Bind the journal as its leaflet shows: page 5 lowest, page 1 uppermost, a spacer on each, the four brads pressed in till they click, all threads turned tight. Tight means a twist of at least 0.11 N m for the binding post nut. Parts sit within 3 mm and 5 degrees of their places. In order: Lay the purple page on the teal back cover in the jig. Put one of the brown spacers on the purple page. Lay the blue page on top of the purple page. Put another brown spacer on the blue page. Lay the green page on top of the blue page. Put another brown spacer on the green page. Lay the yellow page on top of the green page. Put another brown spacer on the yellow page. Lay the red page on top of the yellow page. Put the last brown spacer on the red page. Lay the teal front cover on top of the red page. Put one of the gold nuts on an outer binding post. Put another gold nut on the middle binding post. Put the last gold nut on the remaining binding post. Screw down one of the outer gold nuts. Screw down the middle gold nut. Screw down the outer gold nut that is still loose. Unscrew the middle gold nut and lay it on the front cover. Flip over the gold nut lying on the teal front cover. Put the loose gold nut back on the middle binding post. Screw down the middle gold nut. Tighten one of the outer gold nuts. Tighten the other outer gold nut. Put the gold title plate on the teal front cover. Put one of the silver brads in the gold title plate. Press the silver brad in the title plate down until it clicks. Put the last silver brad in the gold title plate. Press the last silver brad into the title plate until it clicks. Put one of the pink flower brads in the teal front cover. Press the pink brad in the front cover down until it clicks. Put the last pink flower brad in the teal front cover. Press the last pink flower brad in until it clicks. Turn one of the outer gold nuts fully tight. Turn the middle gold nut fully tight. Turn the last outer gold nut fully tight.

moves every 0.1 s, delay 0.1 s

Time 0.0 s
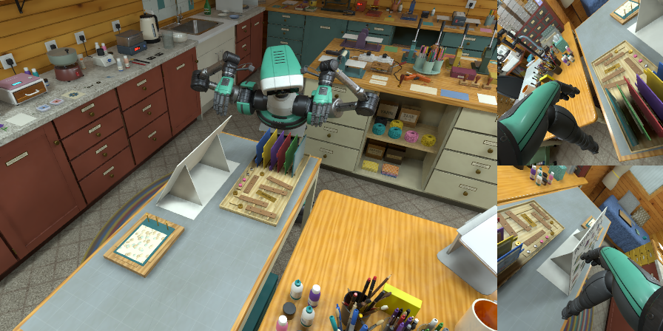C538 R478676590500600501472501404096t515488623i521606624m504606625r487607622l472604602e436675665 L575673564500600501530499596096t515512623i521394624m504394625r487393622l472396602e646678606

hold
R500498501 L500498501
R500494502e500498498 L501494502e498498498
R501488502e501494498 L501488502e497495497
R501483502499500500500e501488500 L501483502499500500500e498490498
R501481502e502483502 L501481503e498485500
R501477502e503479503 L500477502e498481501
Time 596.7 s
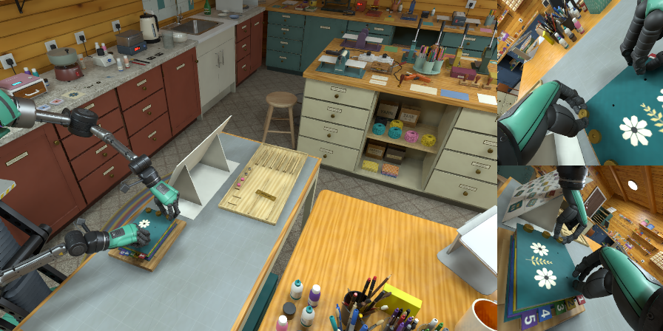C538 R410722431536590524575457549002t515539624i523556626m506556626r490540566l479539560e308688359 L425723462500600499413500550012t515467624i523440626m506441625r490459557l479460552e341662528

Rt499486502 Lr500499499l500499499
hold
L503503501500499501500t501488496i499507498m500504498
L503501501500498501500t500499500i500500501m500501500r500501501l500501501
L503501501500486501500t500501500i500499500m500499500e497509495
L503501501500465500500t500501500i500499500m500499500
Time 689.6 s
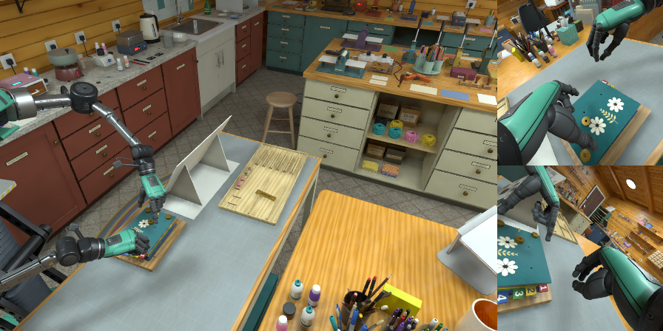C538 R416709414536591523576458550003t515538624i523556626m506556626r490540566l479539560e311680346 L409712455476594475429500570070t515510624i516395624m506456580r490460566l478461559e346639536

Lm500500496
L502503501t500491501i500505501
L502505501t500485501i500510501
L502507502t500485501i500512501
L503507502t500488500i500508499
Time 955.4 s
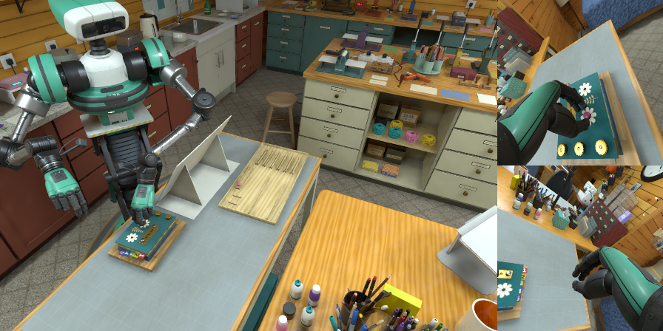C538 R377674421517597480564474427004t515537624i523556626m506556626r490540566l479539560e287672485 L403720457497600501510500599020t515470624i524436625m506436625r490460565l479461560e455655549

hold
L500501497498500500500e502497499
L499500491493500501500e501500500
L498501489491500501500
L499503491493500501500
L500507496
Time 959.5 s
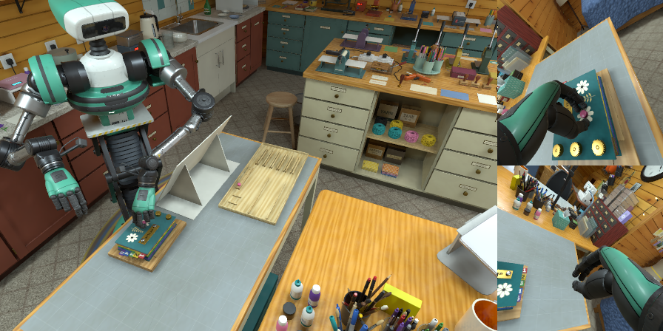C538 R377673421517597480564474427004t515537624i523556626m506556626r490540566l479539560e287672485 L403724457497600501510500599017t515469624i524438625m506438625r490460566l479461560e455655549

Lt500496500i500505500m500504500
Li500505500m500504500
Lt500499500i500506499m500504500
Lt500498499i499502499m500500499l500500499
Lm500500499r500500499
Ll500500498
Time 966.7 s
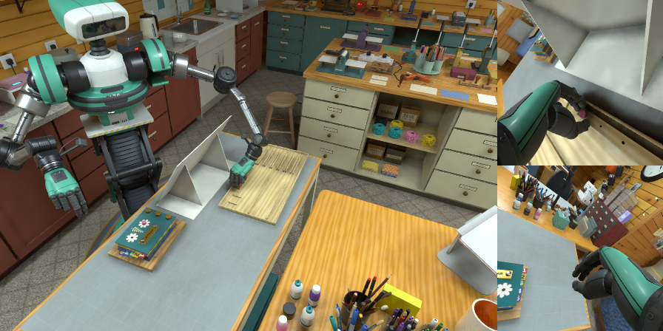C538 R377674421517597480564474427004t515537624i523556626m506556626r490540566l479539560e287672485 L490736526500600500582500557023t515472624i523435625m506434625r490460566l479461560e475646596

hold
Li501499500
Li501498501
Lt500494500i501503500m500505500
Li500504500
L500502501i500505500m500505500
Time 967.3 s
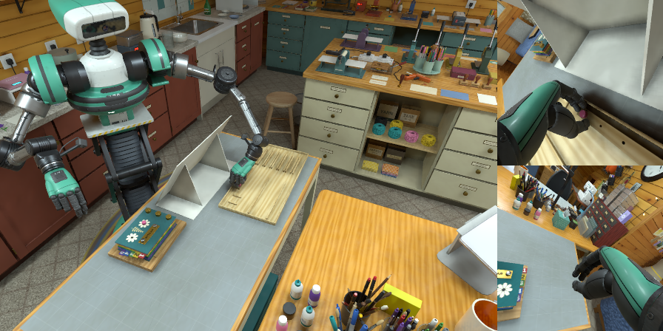C538 R377674421517597480564474427004t515537624i523556626m506556626r490540566l479539560e287672485 L490736526500600500582500557018t515470625i524437625m506436625r490460566l479461560e475646596

Lt500494500i500504500m500505500
Lt501494500i500504500m500505500
Lt500494500i500505500m500500499
Lt500498499i500505500m500499499
Lt500494498i500501499m500503499
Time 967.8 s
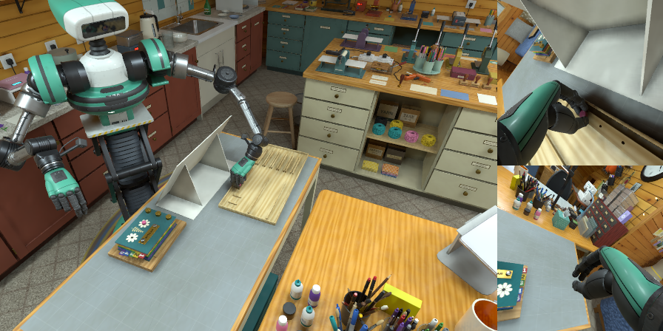C538 R377674421517597480564474427004t515537624i523556626m506556626r490540566l479539560e287672485 L490736526500600500582500557010t515465626i524443626m507440625r490460566l479461560e475646596

Lt501489496i499502498m499507498r500500498l500500499
Lt502484495i498505498m499509497r500500497l500500497
Lt502483495i498507498m499509497
Lt502484495r500500497l501500497
Lr500500497
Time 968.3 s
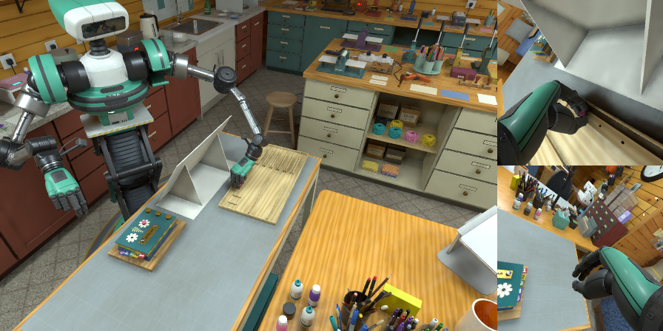C538 R377674421517597480564474427004t515537624i523556626m506556626r490540566l479539560e287672485 L490736526500600500582500557007t515463625i523443625m506441626r491460564l479461557e475646596

Ll501499498
Lr499500497l500500498
L500500500
L500492500r500500497l500500498
L500480499
L499466496500500499500
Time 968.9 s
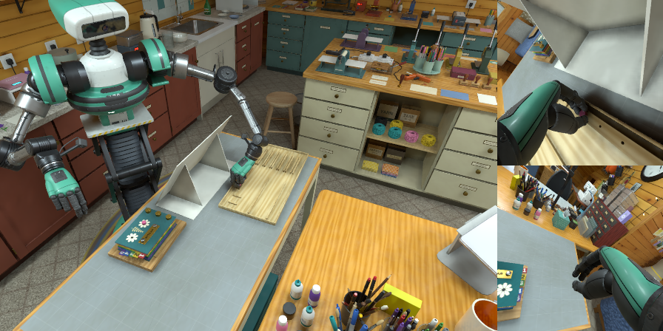C538 R377674421517597480564474427004t515537624i523556626m506556626r490540566l479539560e287672485 L490735526500600500582500557007t515463625i523443625m506441626r490460559l479461553e475645597

L497456491501500497500i499507497m500509496r500499498l500499499
L493452480503499493500
L489453470504498490500e504480497
L484457462504498489500r499498499l500499499e504482487
L481461458503497488500
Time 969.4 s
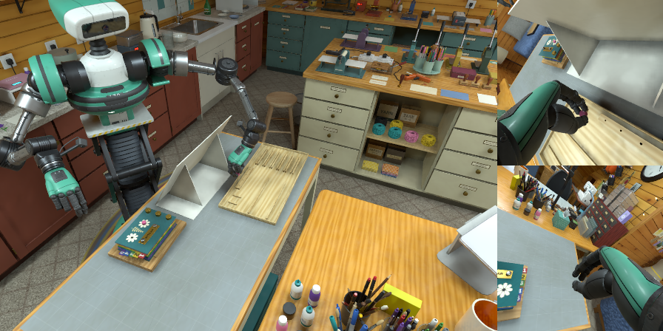C538 R377673421517597480564474427004t515537624i523556626m506556626r490540566l479539560e287672485 L488715519509600504581491558006t515463625i524443625m506441626r491459557l479459552e477637600

L478466455502496489500
L476469454500495489500
L474473453497494491500
L471477453495493492500
L469481453494492494500e496492467
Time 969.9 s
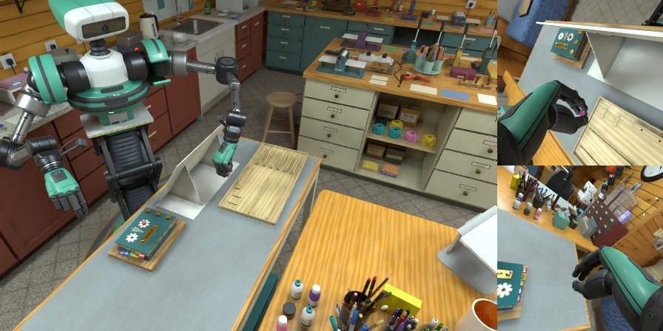C538 R377674421517597480564474427004t515537624i523556626m506556626r490540566l479539560e287672485 L480698500526596508575475562006t515463625i524444625m506441626r490458556l478458551e478632588

L467484453493491495500e495491468
L464488454492491497500e493493467
L461492455492491498500
L460495457492490500500
L458499459491490502500
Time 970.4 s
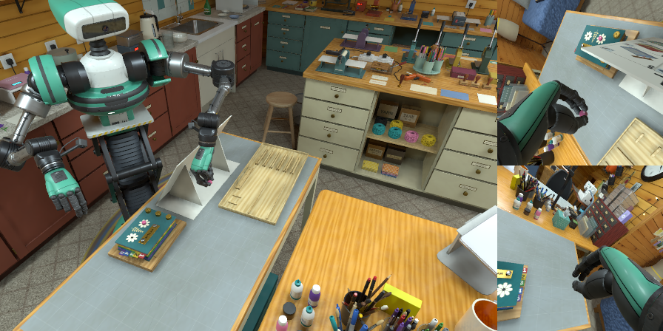C538 R377674421517597480564474427004t515537624i523556626m506556626r490540566l479539560e287673485 L464690476533594502563476574006t515463625i524444625m506441626r490458556l478458551e475630571

L456504462492490504500
L455507464492490505500e484503470
L453512466494490506500e481505469
L453516469495490507500e479508470
L451520473496491508500e477513471
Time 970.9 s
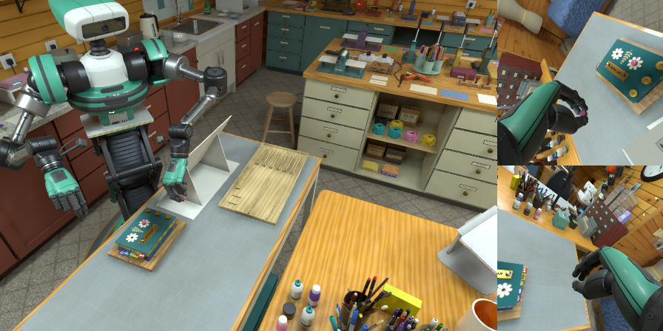C538 R377673421517597480564474427004t515537624i523556626m506556626r490540566l479539560e287672485 L440691454528596496548490587006t515463625i524444625m506441626r490458556l478458551e467632555

L452522475497491509500e476514474
L452526479498492509500e474516475
L452530481500492510500e471519476
L454534484501493510500e470519478
L456538486502493509500
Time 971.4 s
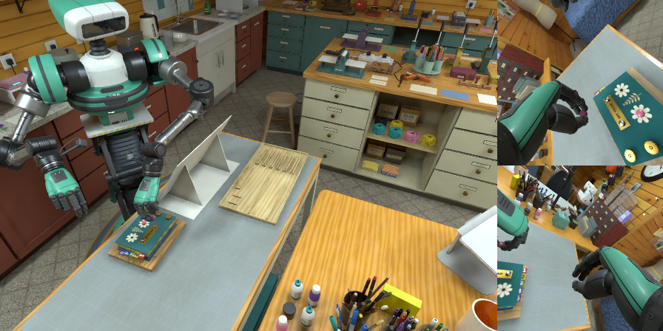C538 R377674421517597480564474427004t515537624i523556626m506556626r490540566l479539560e287672485 L416701441514599496535499594006t515463625i524444625m506441626r490458556l478458551e454639541

L459541489503494509500
L462541491503495508500t501485495
L477529495502497505500
L491513499
hold
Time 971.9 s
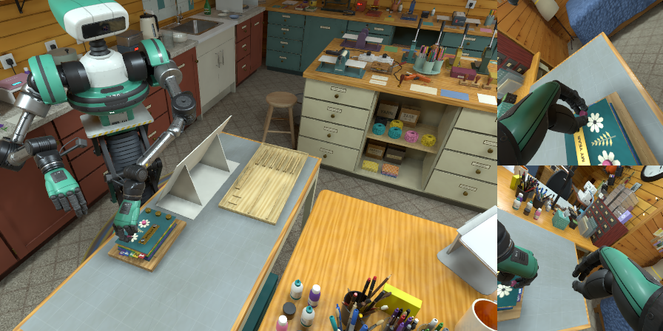C538 R377674421517597480564474427004t515537624i523556626m506556626r490540566l479539560e287673485 L396719436501600501526499596006t515463625i524444625m506441626r490458556l478458551e438650532

hold
L501502500
hold
hold
L500502509500500501500t501482493i498508497m500511494
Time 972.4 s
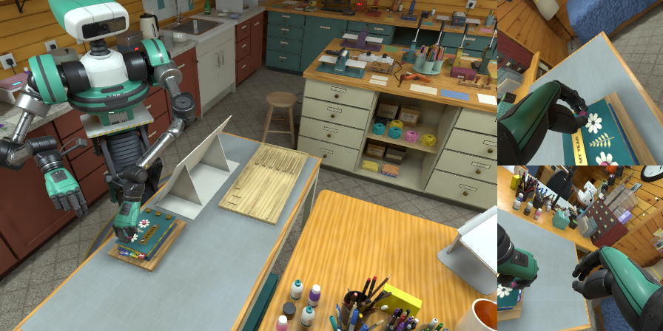C538 R377674421517597480564474427004t515537624i523556626m506556626r490540566l479539560e287672485 L396719436500600501526499597006t515463625i524444625m506441626r490458556l478458551e438650532

L501504516500500502500t501481493
L502507515500500502500
L501508507
L500507502
L499507500501500500500
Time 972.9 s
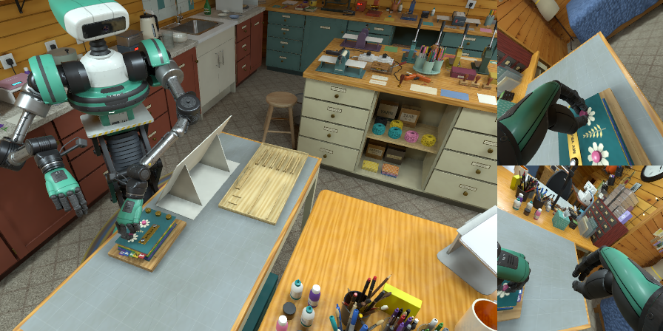C538 R377673421517597480564474427004t515537624i523556626m506556626r490540566l479539560e287673485 L396721440498600501526500597006t514463625i524444625m507441626r490458556l478458551e442652536

L500506500
L500505500
hold
L500502500
hold
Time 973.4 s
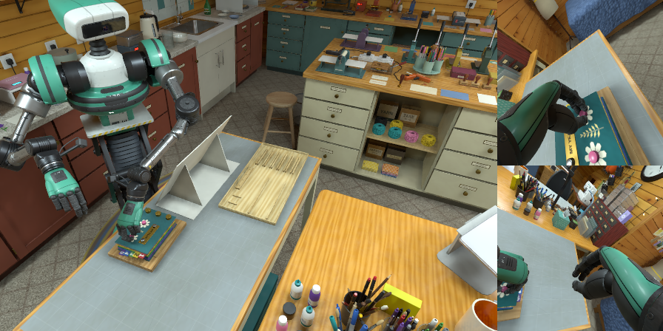C538 R377674421517597480564474427004t515537624i523556626m506556626r490540566l479539560e287672485 L396723440498600501526499597006t514463625i524444625m507441625r490458556l478458551e441653536

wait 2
Lt503481493i498508497
Lt502486495i498506498m499509496
Lt501495499i499502499m500503499
Lt500501500i500499500m500499500
Lt500501500m500498500
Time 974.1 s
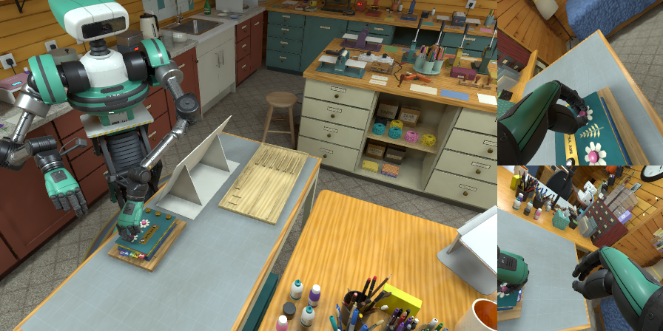C538 R377674421517597480564474427004t515537624i523556626m506556626r490540566l479539560e287673485 L396723440498600501526499597007t514464625i523443625m506441625r490458556l478458551e441653536

Lt500501500i500498500m500498500
Lt500502500i500498500m500498500
Lt500506500i500494500m500495500r500501501l500501501
Lr500503503l501502503
Lt501503499i500497500m500499499r500502506l501502505
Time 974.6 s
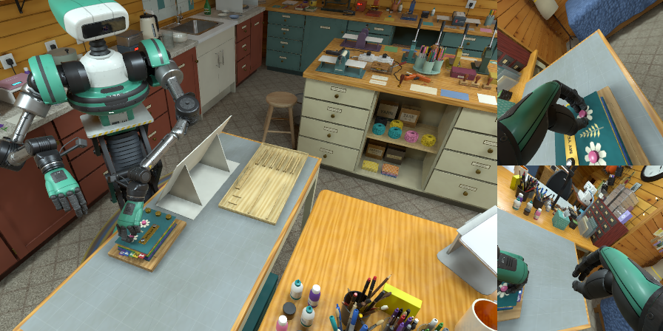C538 R377674421517597480564474427004t515537624i523556626m506556626r490540566l479539560e287673485 L396723440498600501526499597015t514468625i524440625m506437626r490458556l478459551e441653536

Ll500501503
L500500500m500502500r500500503l500500502
L500495499r500500502l500500502
L500490498r500500502
L500492499r500500502
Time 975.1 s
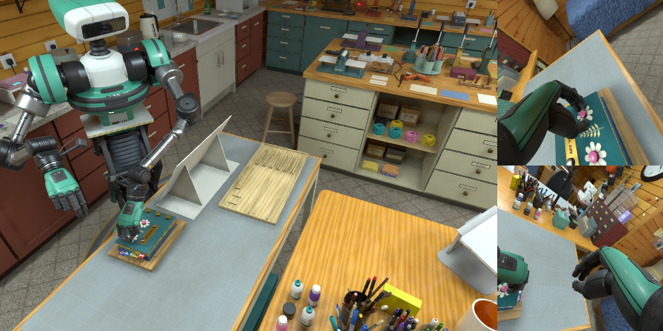C538 R377674421517597480564474427004t515537624i523556626m506556626r490540566l479539560e287673485 L396723440498600501526499597019t515470624i524436625m506436625r490460562l478461556e441652536

Lr500500502l501500502
Lr500500502
hold
Ll500500501
L499500496497500501500
L497500490492500502500e501500501
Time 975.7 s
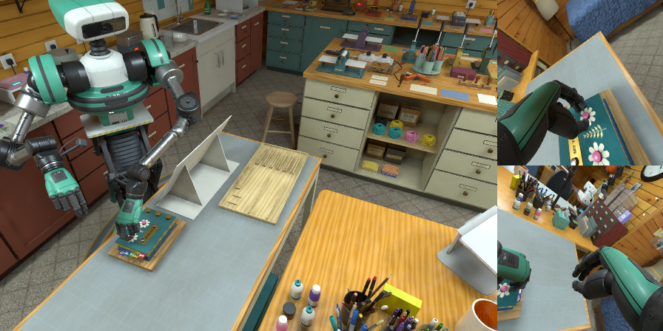C538 R377674421517597480564474427004t515537624i523556626m506556626r490540566l479539560e287673485 L396720440498600501526499597019t515470624i524436625m506436625r490460566l479461559e442652535

L497502488490500503500e500501501
L497506492e499502501
L499509497
L499512500
L500515501t500501501
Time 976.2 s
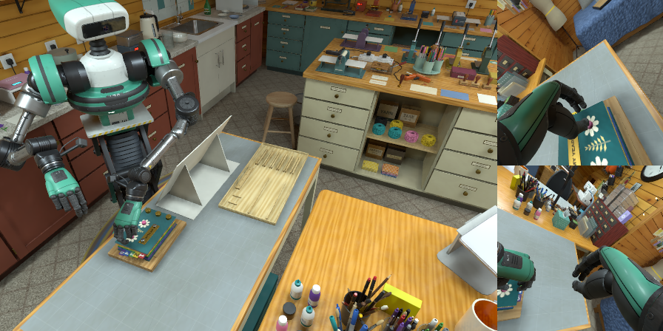C538 R377673422517597480564474427004t515537624i523556626m506556626r490540566l479539560e287673485 L395721436495599491526510596018t515469623i524436625m506436625r490460566l478461559e441653535

L500518501
L501519501
Lt500511504
Lt499515504
Lt498517504
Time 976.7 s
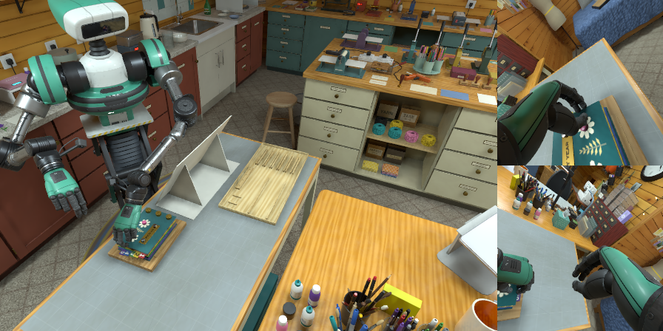C538 R376674421517597480564474427004t515537624i523556626m506556626r490540566l479539560e287673485 L394724435495599491526510596009t517460622i524437625m506437625r490460566l478461559e439654535

Lt497519504
Lt496521504
Lt496523504
L503507503t495525504
L504502503t495526504
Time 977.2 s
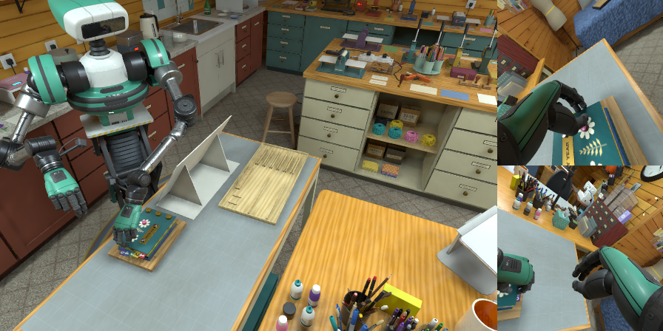C538 R377674421517597480564474427004t515537624i523556626m506556626r490540566l479539560e287673485 L394724435495599491526510596010t517461622i524437625m506437625r490460566l478461559e439654535

L505496503t494527503
L507492504502499499500t493525502
L508491505503500498500t492515500
L505494508506500498500t497497500
L503499511508500498500t502485499
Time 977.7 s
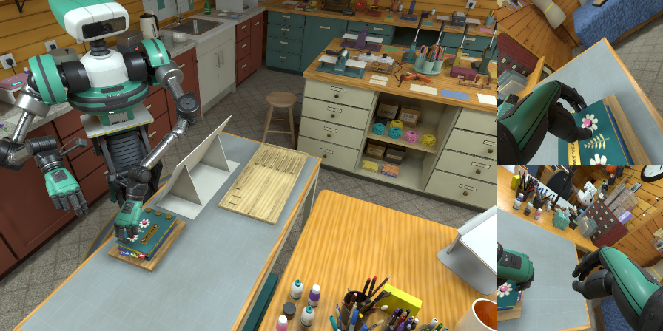C538 R377673421517597480564474428004t515537624i523556626m506556626r490540566l479539560e287673485 L396720437496600494526507596038t512489626i524437625m506437625r490460566l478461559e441653536

L501502508507500498500t503483499
Lt503488498
L500501501t502494499
hold
hold
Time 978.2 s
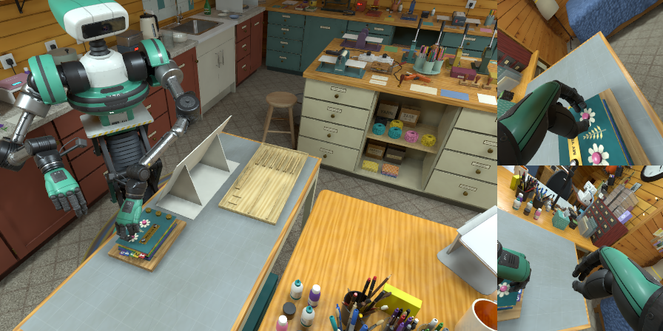C538 R377674421517597480564474427004t515537624i523556626m506556626r490540566l479539560e287673485 L396720440498600501526499597020t515471624i524437625m506437625r490460566l478461559e442651535

L499500493494500502500
L498500487490500503500
L499504490491500503500
L500507496
L500510499
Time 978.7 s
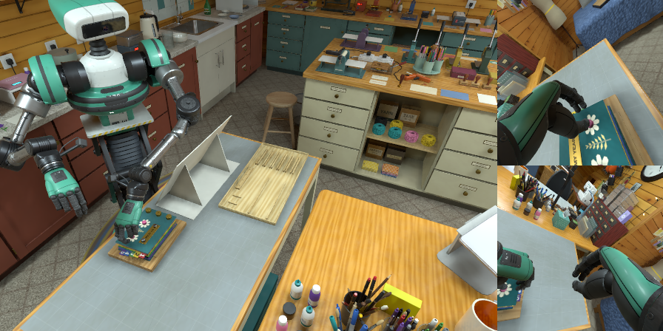C538 R377674421517597480564474427004t515537624i523556626m506556626r490540566l479539560e287673485 L395720436495599491526510596019t515470624i524437625m506437625r490460566l478461559e442653536

L500513500
L500517500
L501520500
L501519500
L501519500
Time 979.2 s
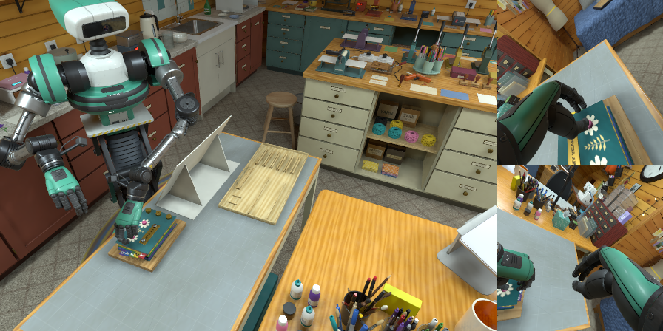C538 R377673422517597480564474428004t515537624i523556626m506556626r490540566l479539560e287672485 L395721436495599491526511596018t514469623i524437625m506437625r490460566l478461559e441654536

Lt501502502
Lt501503502
hold
Lt502503502
hold
L502517500t502503502
L502511500t503504502e502498501
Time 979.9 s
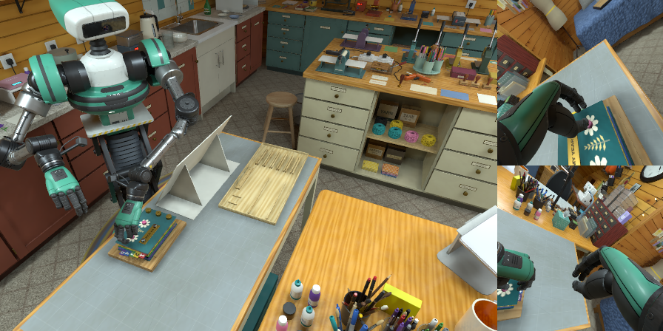C538 R377673422517597480564474428004t515537624i523556626m506556626r490540566l479539560e287673485 L395721436495599491526510596018t514469624i524437625m506437625r490460566l478461559e441654536

L502505500501500499500
L502500502502500499500
L502499506504500499500t502505501
L503499511507500498500
L502499511507500498500t499499499
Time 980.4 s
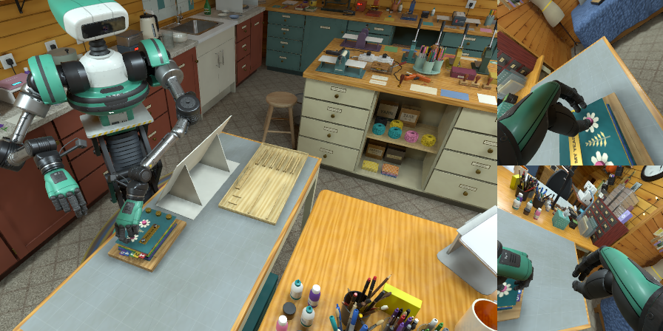C538 R377674421517597480564474427004t515537624i523556626m506556626r490540566l479539560e287672485 L396720437496600495526506596021t517472626i524437625m506437625r490460566l478461559e442652536

L501501507
Lt498498499
Lt499499499
hold
Lt500501500i500499501m500498500
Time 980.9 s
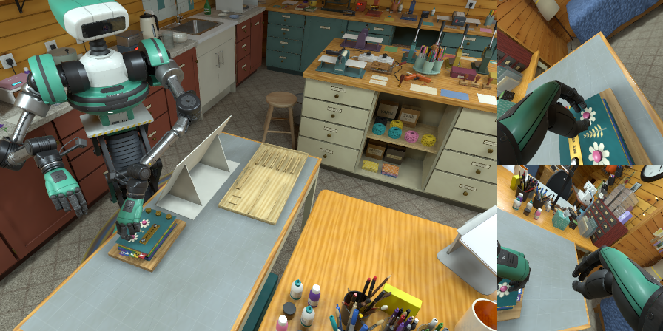C538 R377674421517597480564474427004t515537624i523556626m506556626r490540566l479539560e287672485 L396720440498600501526500597019t515471624i524437625m506437625r490460566l478461559e442650536

L500505500i500499500
L500509500i500499500m500499500
L500511500
L500509500
L500506500
hold
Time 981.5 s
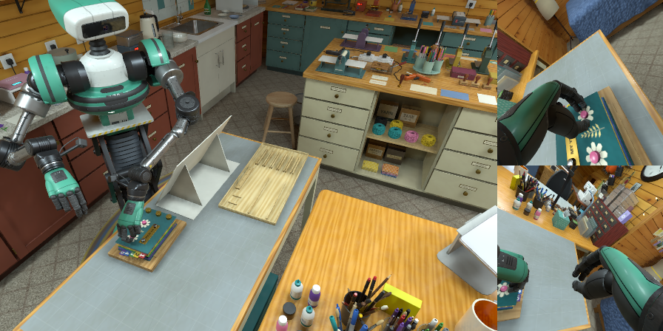C538 R377674421517597480564474427004t515537624i523556626m506556626r490540566l479539560e287672485 L396723440498600501526500597022t515472625i524435625m506435625r490460566l478461559e441652535

hold
Lt500496500i500502500m500503500
Lt500494500i500505500m500505500
Lt500494500m500505500
Lt500494500i500505500m500505500
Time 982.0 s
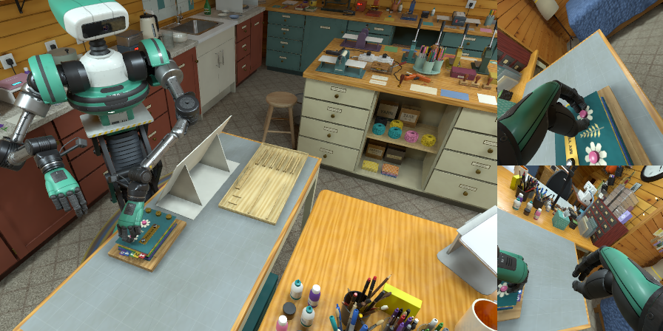C538 R377673421517597480564474427004t515537624i523556626m506556626r490540566l479539560e287672485 L397724440498600501526500597015t515468625i524438625m506439625r490460566l478461559e441652536

Lt500494499i500505500m500505500
Lt500493499i500505500m500501500
Lt500497499i500501500m500502499
Lt500496499r500500499l500500499
hold
Lr500499498l501500498
Li499501499
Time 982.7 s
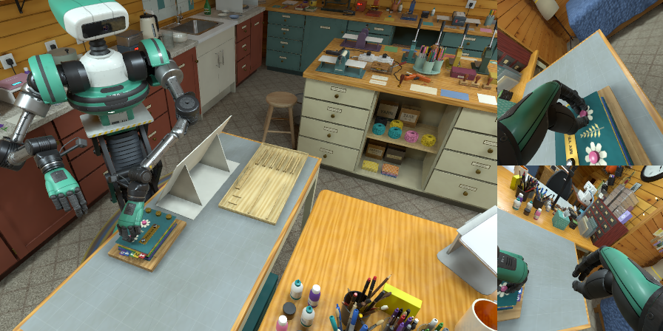C538 R377673421517597480564474427004t515537624i523556626m506556626r490540566l479539560e287672485 L397724440498600501526500597009t515465625i524442626m506441626r490460565l478461559e441652536

hold
hold
L500501500
L500500500
L500499500
L500498500
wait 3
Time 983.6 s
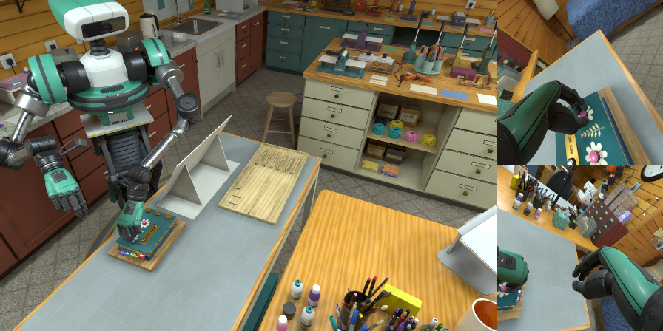C538 R377674421517597480564474427004t515537624i523556626m506556626r490540566l479539560e287672485 L397723440498600501526500597009t515465625i523441625m506441626r490459564l479461557e441652536

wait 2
Lt500498500i500501500m500501500
Lt500501500i500499500m500499500
hold
Lt500502500i500498500m500498500
Lt500502500i500497500m500497500
Lt500504500i500496500m500496500
Lt500505499i500495500m500496499r500500501l500500501
Li500497500r500500502l500500502
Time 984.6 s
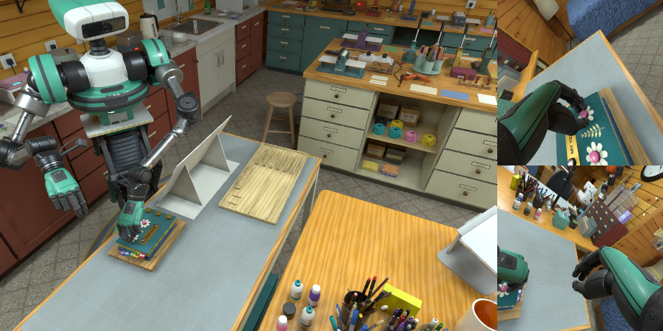C538 R377674421517597480564474427004t515537624i523556626m506556626r490540566l479539560e287672485 L397723440498600501526500597016t515468625i523438625m506437626r490459564l479461557e441652536

hold
hold
L500491500t500502500i500498500m500498500
L500475500
L500470499
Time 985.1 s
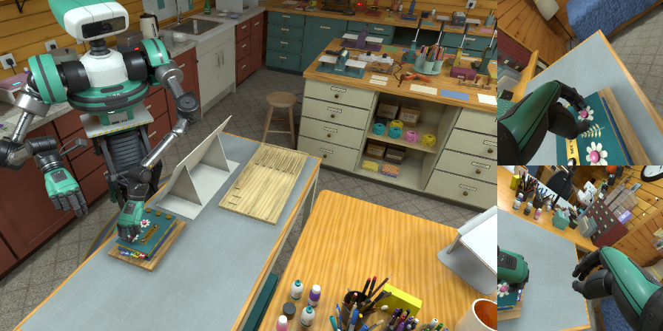C538 R377674421517597480564474427004t515537624i523556626m506556626r490540566l479539560e287672485 L396722441498600501526500597023t515472624i523435625m507434625r490459566l479461559e442651536

L500482500
hold
hold
hold
hold
hold
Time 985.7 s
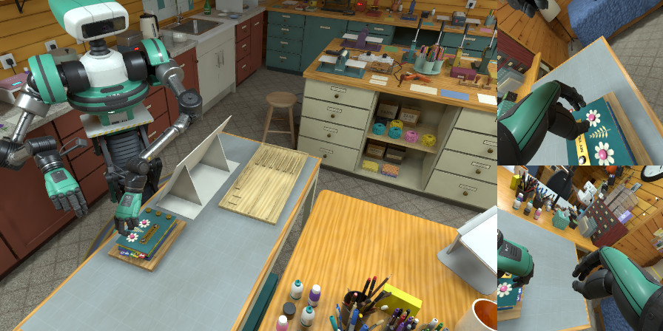C538 R377674421517597480564474427004t515537624i523556626m506556626r490540566l479539560e287672485 L396714440498600501526500597026t515473624i523433625m507433625r490459566l479461559e444648536

B500497502
B501493505
B501487510
B502482514
B502476519
B503470523
